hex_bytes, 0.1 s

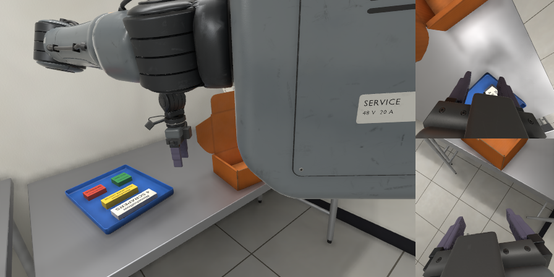R 464 328 717, -49 87 9, 17 0 98, 94. L -124 357 744, 1 100 0, -19 0 -98, 60. Base. Camera 490, -3 36 93, 100 9 0

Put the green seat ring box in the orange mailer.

80080080080080080000070E8178207F97BD9A3182800800800
